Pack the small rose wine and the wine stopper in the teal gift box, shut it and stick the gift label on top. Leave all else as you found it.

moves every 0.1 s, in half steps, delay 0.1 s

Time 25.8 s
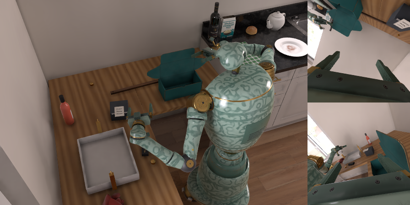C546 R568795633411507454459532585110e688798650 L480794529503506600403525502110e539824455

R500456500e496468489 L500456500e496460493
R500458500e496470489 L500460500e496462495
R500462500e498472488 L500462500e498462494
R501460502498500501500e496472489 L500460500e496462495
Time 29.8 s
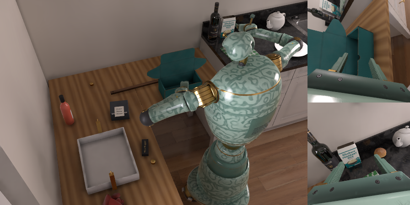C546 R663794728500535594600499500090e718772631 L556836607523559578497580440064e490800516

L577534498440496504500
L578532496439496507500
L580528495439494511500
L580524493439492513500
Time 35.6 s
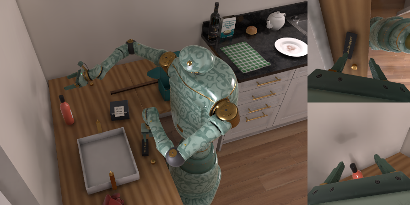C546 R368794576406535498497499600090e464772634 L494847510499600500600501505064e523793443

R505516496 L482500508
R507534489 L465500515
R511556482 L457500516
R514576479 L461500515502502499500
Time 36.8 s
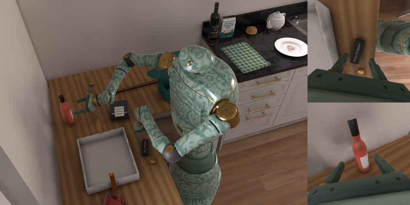C546 R376838563406534498498500600090e461792622 L484847513500600500600500504064e520793450

R504518494
R501504497
hold
hold
hold
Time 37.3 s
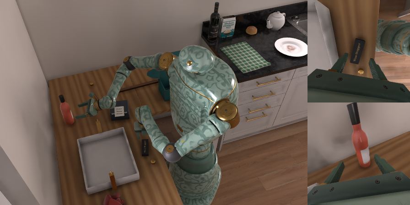C546 R377842562406534498498500600090e461794621 L484847513500600500600500504064e520793450

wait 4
R503498501
hold
hold
R500498500
hold
R498500501 L500502500
R487504506 L498514501
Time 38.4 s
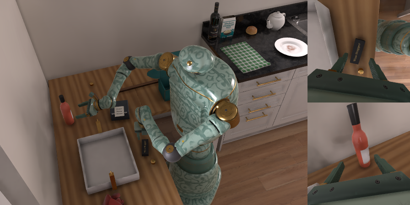C546 R377841563406534498498500600090e461794621 L484848513500600500600500504064e520794450

R472512511e493498490 L499532503497502499500
R454518515e488500481 L497548505497504499500
R446520515 L497556505500504500500
R447520511 L499556503501504502500
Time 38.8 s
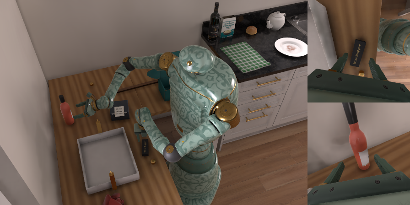C546 R368845565406534498498500600090e459794618 L484857514501600500600499502064e521799453

R451518505 L501550502
R454516502 L501542502
R456516499 L501532502500500500500
R460514498 L500518500
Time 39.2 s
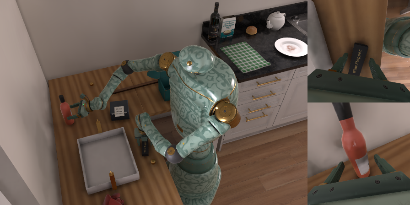C546 R358849566406534498498500600090e456796611 L483866515500600500600500501064e524805455

R468510498 L502506499
R483506499
hold
hold
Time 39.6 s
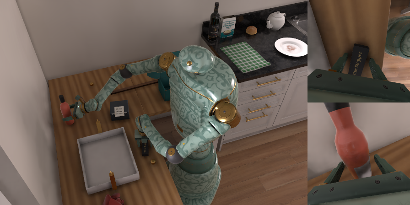C546 R353851566406534498498500600090e455798606 L483867514500600500600500501064e524805455

R501498502501500502460 L500498500500500500474
R501498502501500502460
R500498500500500500460
R502498499500500500490
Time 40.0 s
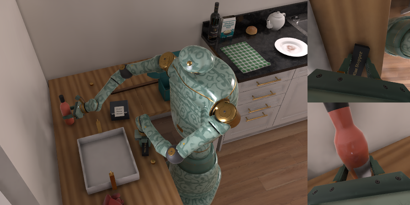C546 R353851566406534498498500600057e455798606 L483867514500600500600500501040e524805455

R502496499500500500490 L501496502
R502480499500500500490 L501482502
R502458499 L500462500
R500430500 L502442499
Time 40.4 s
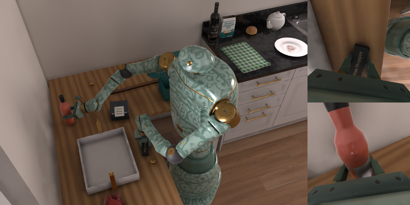C546 R353849566406534498498500600057e455796608 L483864515500600500600500501040e523803454

R503416501 L502430499e486466490
R503426501 L502440499e487470492
R500446500 L502458499
R500472500 L500478500
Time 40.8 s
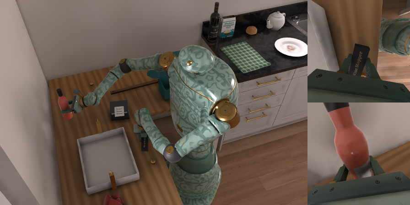C546 R354835566406534498498500600057e455790613 L483852515500600500600500501040e520797452

L500490500
hold
R502494499
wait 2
R504494499 L504498501
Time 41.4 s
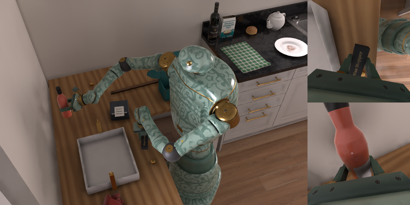C546 R353833566406534498498500600057e455790614 L483851514500600500600500501040e520796452

hold
hold
hold
R513484496494502496500 L503486482501498504500
R528472489489502491500 L503474463501496508500
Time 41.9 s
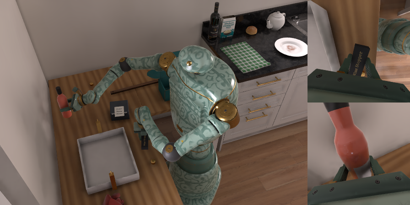C546 R353833566406534498498500600057e455789614 L483850514500600500600500501040e520795451

R543456478481502485500 L504458440502494512500
R555446470475502481500 L503448424501490516500
R568432457469506474500 L502436407502488520500
R577428446467508471500e498464513 L503428398501486523500e557468410
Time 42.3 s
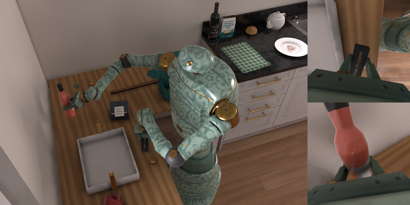C546 R365823560412548493503519598057e456783620 L483839498488599501599512508040e527790435

R581422432467512471500e490470495 L505424391499484523500
R583424423468516472500e482478476 L507426391497482524500
R583428412469518474500 L505424391496482527500
R581434407472518478500 L506424389494480527500
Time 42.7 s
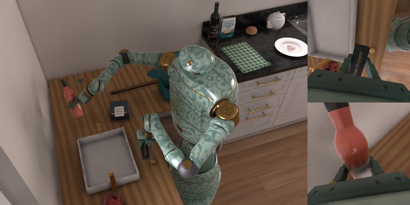C546 R379810547421561490517537592057e453779616 L484826479472596499594527518040e541782418

R583442404477518480500 L506422389494478527500
R587448403477520482500 L510424392492476528500
R591456404478520484500 L509430403491478526500
R595462404479518486500 L509440417492480521500
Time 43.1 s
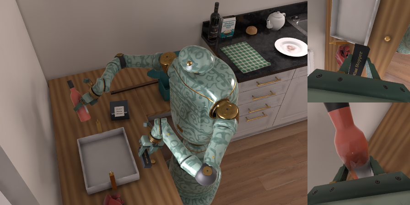C546 R396800527429570489535549580057e447777600 L485810456455588489583547531040e558775407

R600468407479514488500 L507454437493486517500
R605472410477512488500 L506468458495490512500
R611476414475510489500 L504484480497494505500
R615478419475508489500 L502494493
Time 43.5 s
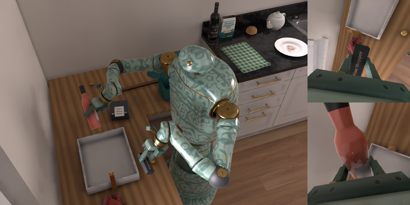C546 R416794508434574485548557567057e444774584 L486802444447582481574556536040e565773405

R619480426475504487500
R621480432475500487500
R615480446477498486500
R600480460481496487500
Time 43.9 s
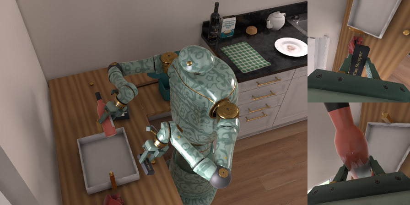C546 R440791493440575473555563555057e444767571 L486802444447582480574556536040e565773405

R577484473486496490500
R555488482490496495500
R530494490495498497500
hold
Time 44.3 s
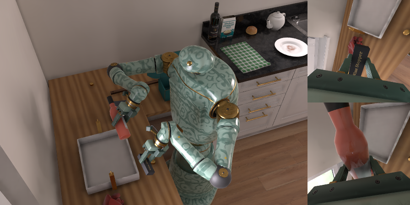C546 R454789488445576464557565550057e445764565 L486802444447582480574556536040e565773405

hold
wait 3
R503496503
hold
hold
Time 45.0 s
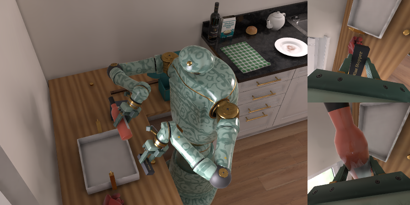C546 R454789488445576464558565550057e445764565 L486802444447582480574556536040e565773405

hold
B500500499
B499500494
B497501488
B496501481
B495501475
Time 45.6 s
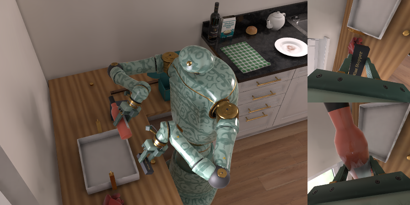C546 R453789490445576466559565549057e447764570 L484802446446582482575556535040e562773405

B493501468
B492502462
B491502456
B490502451
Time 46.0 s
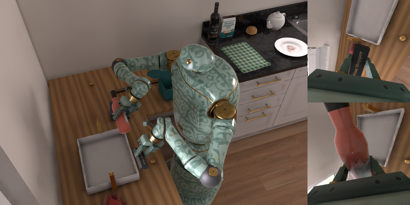C546 R452789503442576471563565542057e454764583 L479802455445582487578556527040e551773407

B488503445
B488503440
B487503436
B486503431
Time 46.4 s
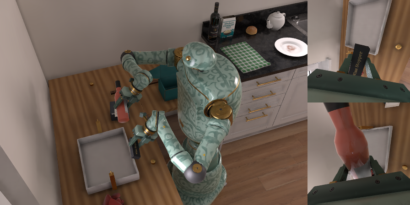C546 R453789526437576483570565530057e468764603 L470802475443582498582556512040e534773413

L503498501501500502500 B484504427
B484504424
B484504421
B483505418
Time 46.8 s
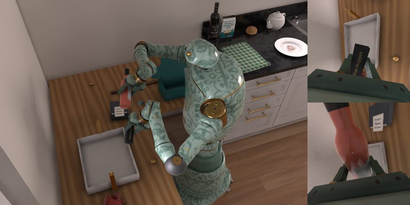C546 R458789550435576495574565516057e491764625 L465802496443582509582557497040e514773425

B482505415
R504494501 B482505414
B482505412
B482505412
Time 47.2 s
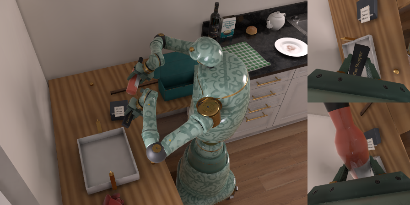C546 R472789578436576511576565497057e523764643 L465802524447582522579557476040e494773444

B482504412
B482505412
B482505413
B482505413
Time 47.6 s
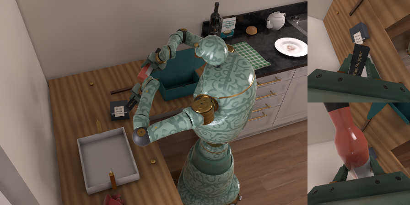C546 R492789603441576527573565478057e558764653 L472802553455582535570557457040e480773467

B483504416
B483504417
B484504421
B484504423
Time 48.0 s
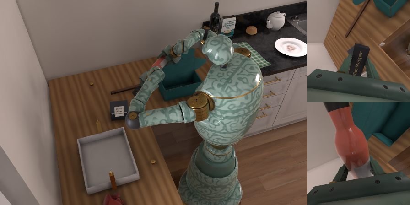C546 R517789621449576541565565461057e593764654 L486802577465582545558557441040e473773492

B484504426
B485504431
B487504435
B488503441
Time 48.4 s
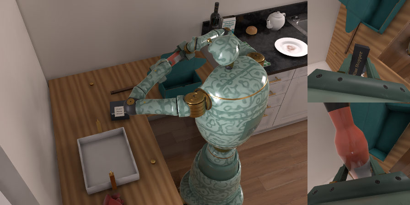C546 R542789631459576550556565448057e622764647 L502802595475582551544557431040e471773514

B489502446
B490502451
B491502456
B492502462
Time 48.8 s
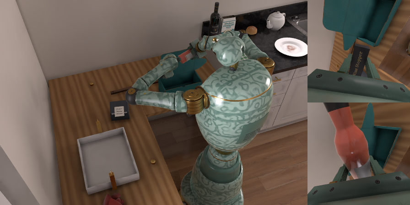C546 R561789636467576556547565440057e642764639 L516802606483582555533557425040e473773530

B493501469
B495501475
B496501482
B497501488
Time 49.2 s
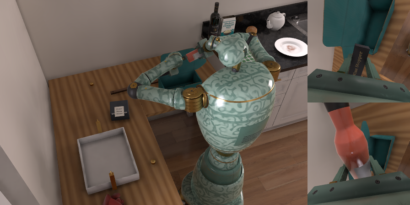C546 R573789637473576559541565436057e651764634 L525802611488582556525557422040e475773538

hold
hold
hold
hold
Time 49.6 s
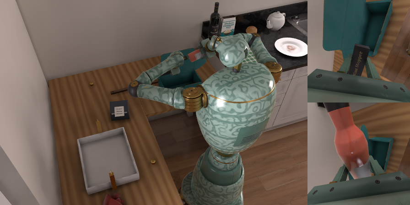C546 R574789636473576559540565435057e652764633 L526802611489582556525557422040e475773539

hold
R497510499
R492528502500498500500
R486548509
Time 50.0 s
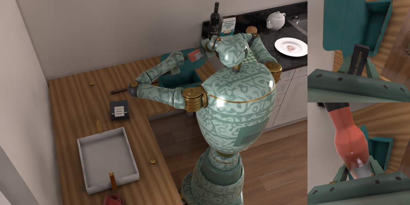C546 R573792637473576559541565436057e652767633 L526802611489582556525557422040e475773538

R480562511502498499500
R474580510502498499500
R472588511
R476580510e490570482
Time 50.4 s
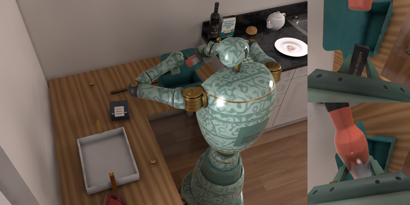C546 R568806639473576559542565436057e649781631 L526802611489582556525557422040e475773538

R482566508e493556483
R485548505e494536489
R490532501
R496514499
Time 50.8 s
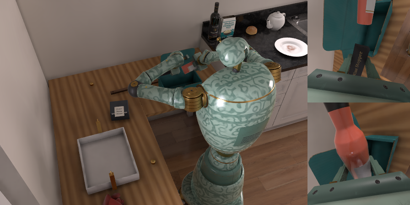C546 R564820642472576559542565436057e648789629 L526802611489582556525557422040e475773539

hold
hold
hold
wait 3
R490500495494500502500
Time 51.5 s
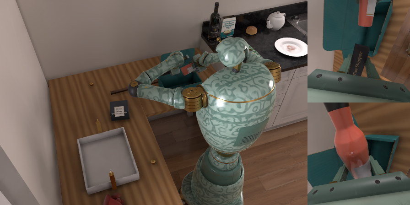C546 R564821642472576559542565436057e648790629 L526802611489582556525557422040e475773538

R479506492486500502500
R462512487478502505500
R451516484472504505500
R440520482464504507500
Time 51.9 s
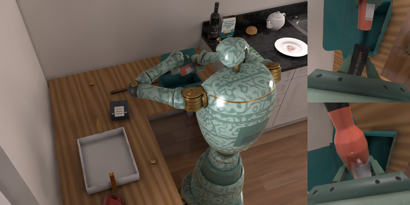C546 R558824640471582550540558429057e643791627 L526802611489582556525557422040e475773539

R433524480459504509500
R429526476457504510500
R429526476457504510500
R434530479461506508500
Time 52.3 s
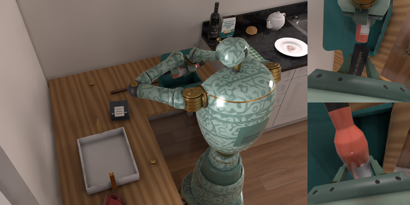C546 R544830637467591525535536414057e632793623 L526802611489582556525557422040e475773539

R442538483464506507500
R463556489477502505500
R482572495486500502500
R494578502492500501500
